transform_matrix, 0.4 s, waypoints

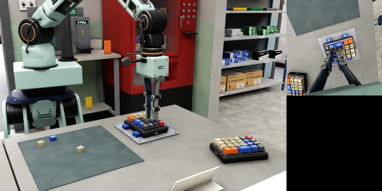R 542 288 68, 1 0 -100, -99 -13 -1, 17. Camera 1341 -91 385, -88 38 -28, 40 92 0
matrix: 0.134 -0.991 0.014 0.542 -0.991 -0.134 0.000 0.288 0.002 -0.014 -1.000 0.068; gripper: 0.017

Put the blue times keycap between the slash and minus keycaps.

matrix: 0.183 -0.983 0.006 0.513 -0.983 -0.183 -0.002 0.141 0.003 -0.006 -1.000 0.074; gripper: 0.022
